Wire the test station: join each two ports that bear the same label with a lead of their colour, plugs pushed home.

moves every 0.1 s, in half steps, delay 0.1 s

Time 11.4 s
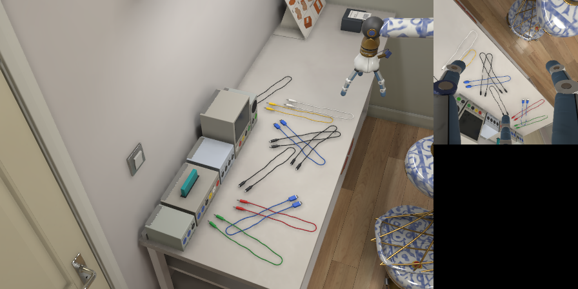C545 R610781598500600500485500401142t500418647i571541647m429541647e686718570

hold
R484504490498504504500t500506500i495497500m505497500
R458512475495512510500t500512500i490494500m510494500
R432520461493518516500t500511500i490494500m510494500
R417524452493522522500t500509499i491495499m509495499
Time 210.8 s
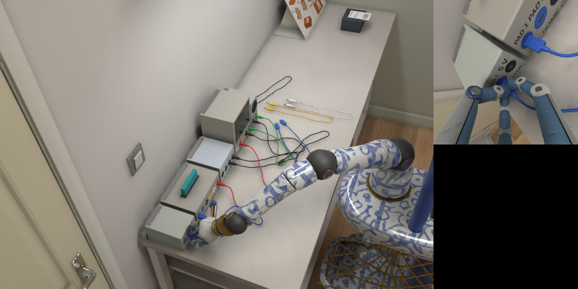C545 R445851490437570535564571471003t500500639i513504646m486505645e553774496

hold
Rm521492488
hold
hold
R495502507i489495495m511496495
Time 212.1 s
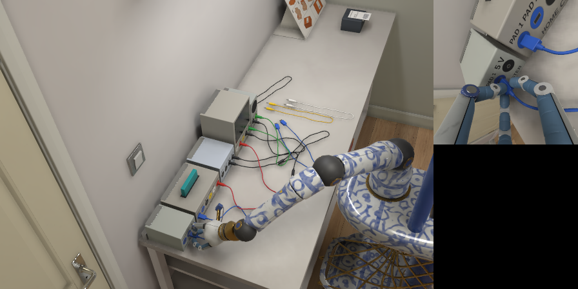C545 R446852490427557537551582475018t500490642i518507646m481509645e558773488

R513506494513498531500t500491504m500501501
R513508494513498531500t500495502m502500501
R512506495514500532500t500497501
R510506497514500532500
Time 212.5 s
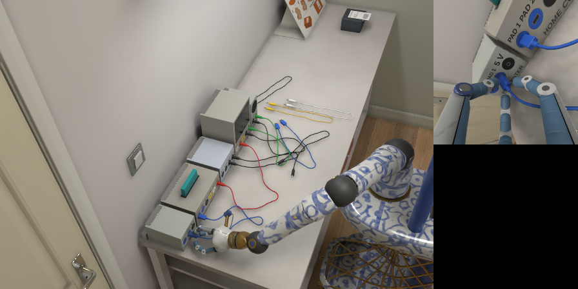C545 R449853489416535541532594485029t500479646i520511647m479511647e565780474

R510506497512498529500
R507504496508498519500e516544476
Re507522489
R501502502
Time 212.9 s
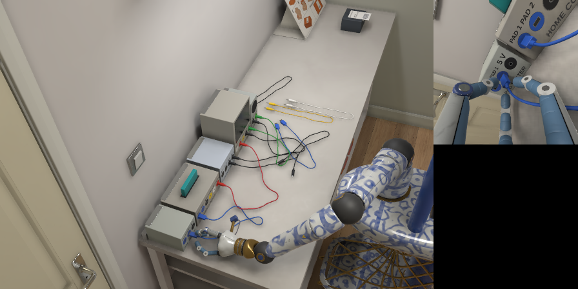C545 R450853488411517542516599493029t500478646i520511647m480511647e570792465

hold
Rt500502500i497499500m503498500
R503502503t500505500i495498500m505497500
R502502506
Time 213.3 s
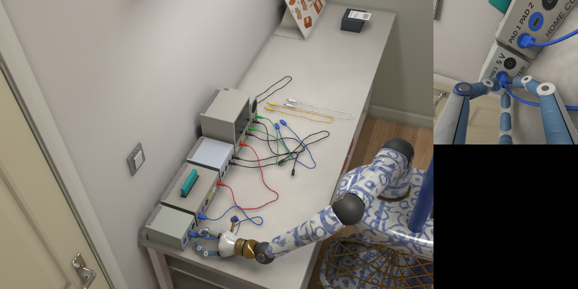C545 R450853488411517542516599493027t500479646i519511647m482511647e571792465

Rt500505500i495497500m505497500
Rt500505500i495497500m505497500
Rt500505500i495497500m505497500
Rt500505500i495497500m505497500
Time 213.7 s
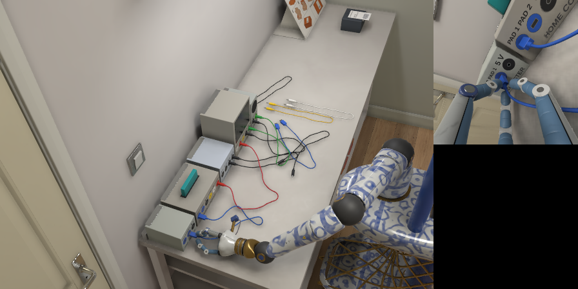C545 R451854489411517542516599493014t500485647i513508647m487507647e571792465

Rt500501500i498499499m502499499
Rt500505498i493496496m508496496
R499494498t500511495i486492492m514492491
R496490495t500511494i486492492m515491491
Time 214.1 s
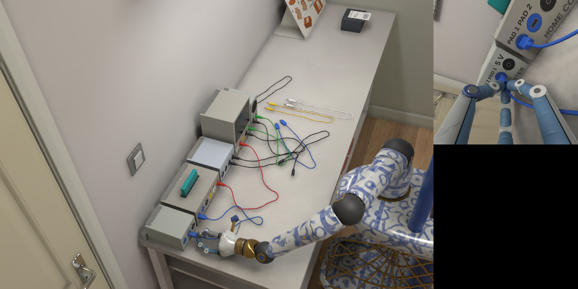C545 R451854489411517542516599493005t500489646i509505646m491505646e571792465

R492490499
R488496505t500510495i487492492m515491490
R487498509t500512494i485491491m517489489
R482500510t500513493i484491490m519488487
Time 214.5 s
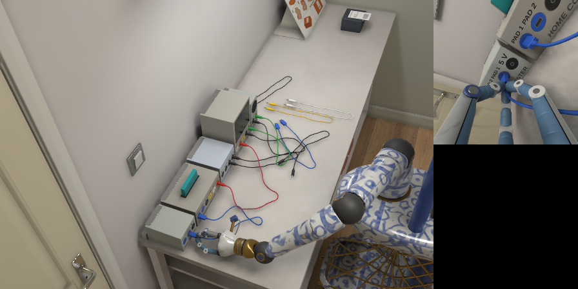C545 R450852488411517542516598493003t500490645i507504644m492506647e570792465

R479498513t500514492i483490489m520487486
R478500514
R475500516
R476500518500502500500
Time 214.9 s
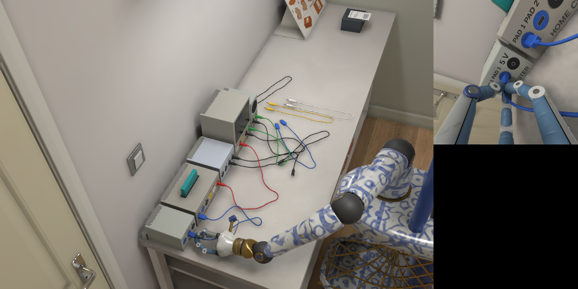C545 R449852488411518541516598493001t500491645i504504642m492507647e570792466

hold
hold
R481502521
R485504526
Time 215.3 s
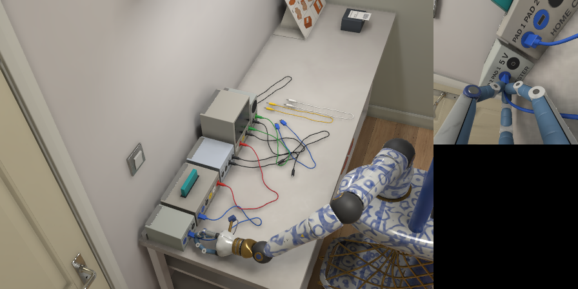C545 R449852488411518541516598492001t500491645i504504642m491507647e569792466

R484502527
hold
R480500523
hold
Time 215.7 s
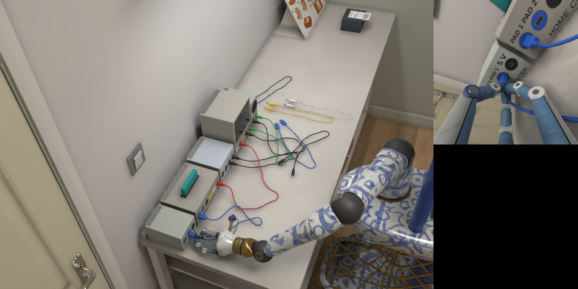C545 R449853489411518541516598492001t500491645i504504643m491506647e569792466

hold
R489498512t500511494i489491493m519488487
R498500504t500501498i499497499m508495494
R500500503t500490501i511504503m495502498
R498500504499502498500t500487501i515507503m490505499
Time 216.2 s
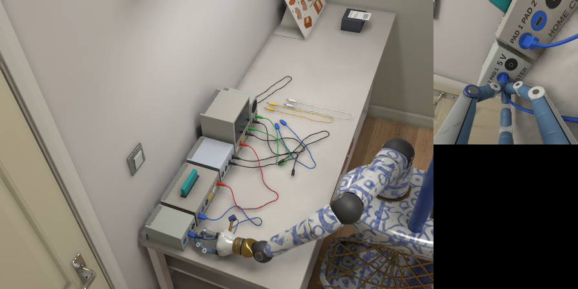C545 R449853489411518542516598493002t500491645i504504643m490506647e569792466

R501498502494502490500t500487502i516508504m488506501
R506496498490500479500t500493501
R509486495488500474500t500498501i504502501m497502501
R509476495488500471500
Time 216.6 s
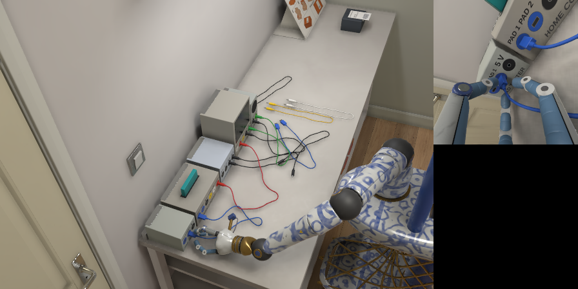C545 R449853489413526541523597489030t500477647i520511647m480511646e569787468

R509472495487500472500t500501500i499500500
R509470498487500472500
R509470498487500472500
R507470496485500470500
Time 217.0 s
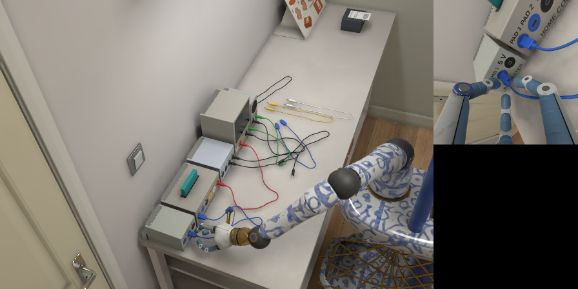C545 R452848488420547538543588480031t500477647i520512647m480512647e567771477

R506470498485500470500
R503472497488500474500
R503482497493500482500
hold
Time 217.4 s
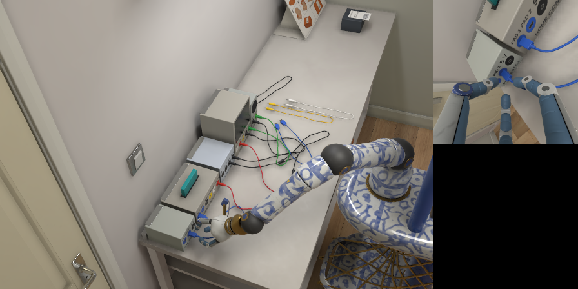C545 R453843487432566532559575471030t500477647i520512647m480512647e562761490

hold
hold
R513486497t500503500i497498500m503498500
R526468491t500503499i496497498m504498498
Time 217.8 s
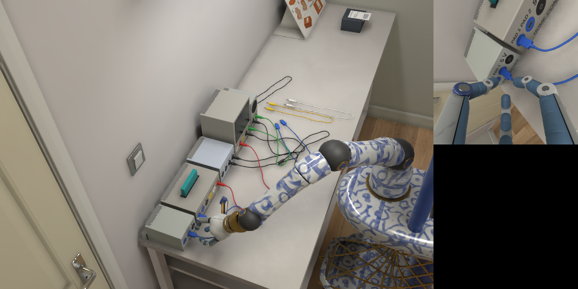C545 R454842486434568532562573470030t500477647i520512647m480512647e562760492

R535446483t500510496i488492494m512493494
R541434481t500501499i498499499m502499499
R546426480t500507497i491495496m509495496
R546422480t500497502i504503503m496502503
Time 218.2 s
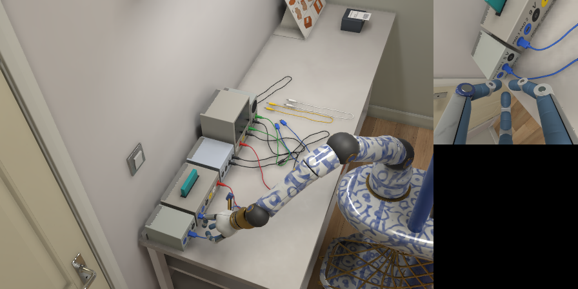C545 R461832483434568531561573470014t500484644i512507644m488507643e568751493

R541424481t500502500i497498499m503498499
R535436483t500509496i489494494m511494494
R519462492t500498501i504502502m496502502
Rt500495503m493504504
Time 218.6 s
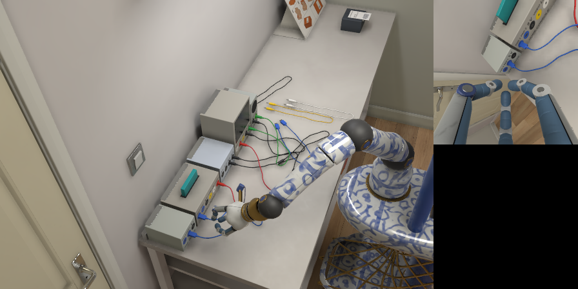C545 R470816479434568531561573471007t500487644i509505643m491505643e577741495

hold
R500500500
hold
R501502507497502500500
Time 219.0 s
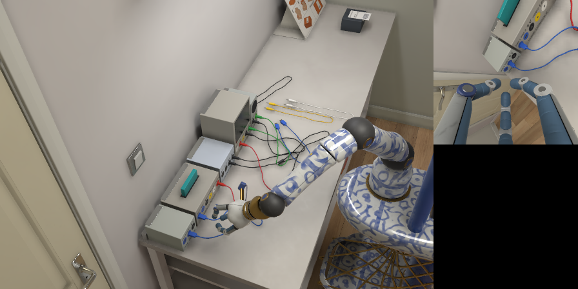C545 R470815479434568532562573470020t500482647i516509646m484509646e578741495

R501510523492510499500
R501520547483524499500
R503528571475538498500e485498529
R508538593467550499500e479496544
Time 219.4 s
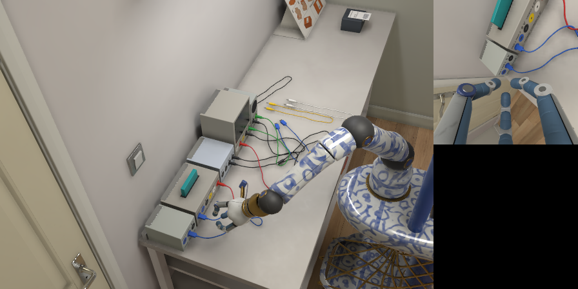C545 R471817484437571533559571460021t500482647i516509647m484509647e577740497

R517546609460562500500e479496555
R524550624456574501500e478496564
R536554635452588502500e480496572
R550556642450600503500e485494581
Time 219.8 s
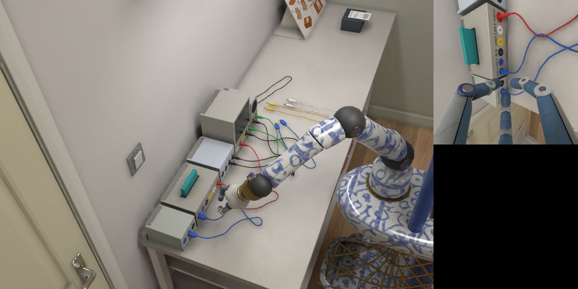C545 R475827507453580536531553421021t500482647i516509647m484509647e573739508

R563554641449610504500e490494587
R574552636450618506500e498494593
R585548627453626506500e506494597
R593542618456632504500e515494598
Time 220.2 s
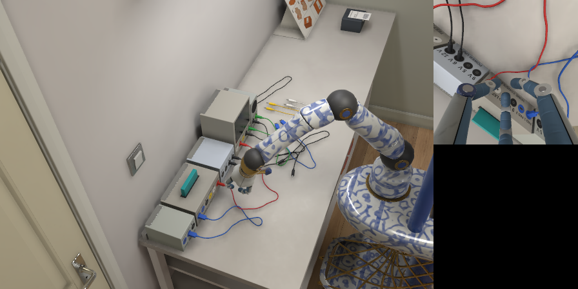C545 R489839537477592531456519412021t500482647i516509647m484509647e571738527

R598536606457636502500e525494597
R599530592462636501500e535492591
R599522576465634499500e543492584
R596516563468632496500e548494578
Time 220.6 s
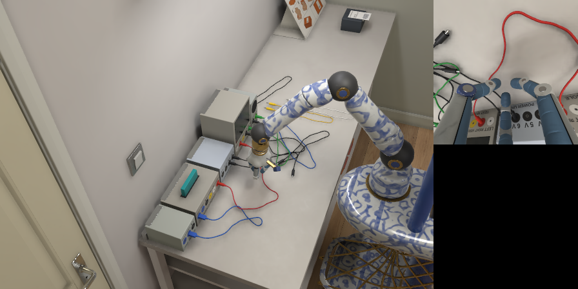C545 R510848559497599512401498490021t500482647i516509647m484509647e577736547

R589510553471626493500e551494569
R580506542474618491500e553496560
R573502533477608488500e551496551
R562500523478596487500e549496542
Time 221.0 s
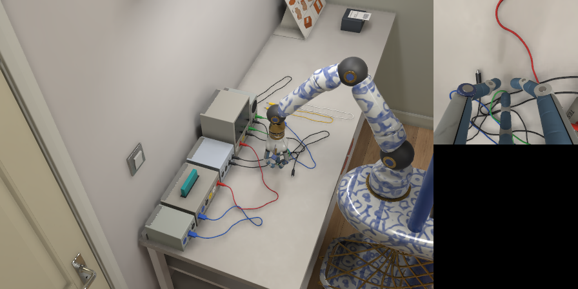C545 R530851570501599490434509575021t500482647i516509647m484509647e588734562

R552498518480584488500e546496532
R543498513484572490500e542498525
R533496508487556490500e534498518
R524496506489540493500e523498512
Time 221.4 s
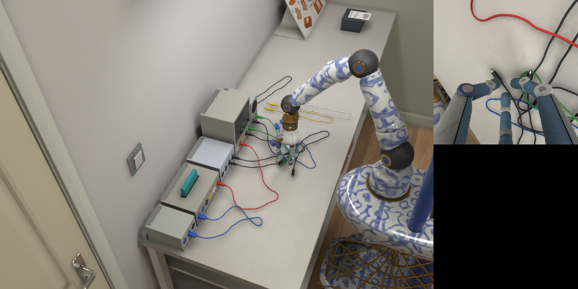C545 R542850574498597475494525597021t500482647i516509647m484509647e598733569

R514498504493524495500e514498507
R507500502497510497500
hold
R500500500500500500500
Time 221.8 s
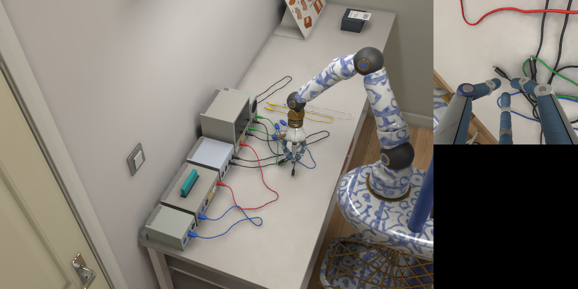C545 R545850575496596471515530594021t500482647i516509647m484509647e602733571

hold
hold
R499512490501504502500
R498530473503512500500
R497540466503514500500
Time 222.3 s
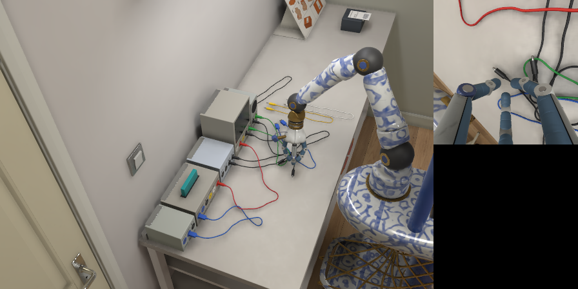C545 R545852573494596471517529594021t500482647i516509647m484509647e602733571

R496538474503512500500
R500532487
R500526494500504500500
R502516499
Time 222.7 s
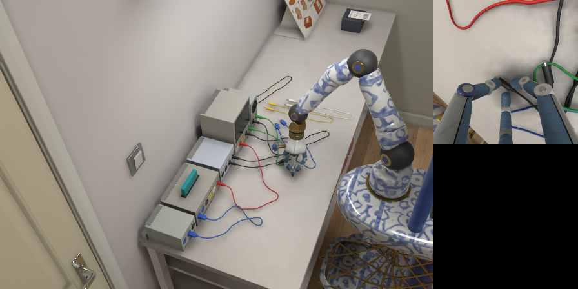C545 R545860568493596473524528593021t500482647i516509647m484509647e597735571

hold
hold
Rt500499500
hold
hold
